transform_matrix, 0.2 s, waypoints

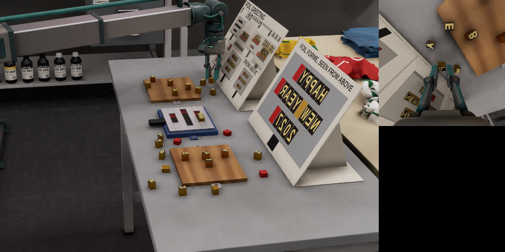R 1009 271 53, 0 0 -100, -82 58 0, 17. Base. Camera 482 -1742 808, 20 89 -42, 98 -21 2
matrix: -0.577 -0.816 -0.002 1.009 -0.816 0.577 -0.004 0.271 0.004 -0.001 -1.000 0.053; gripper: 0.017
base: 0.000 0.000 0.000

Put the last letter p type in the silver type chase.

matrix: -0.503 -0.864 -0.001 0.993 -0.864 0.503 -0.004 0.234 0.004 -0.001 -1.000 0.095; gripper: 0.007
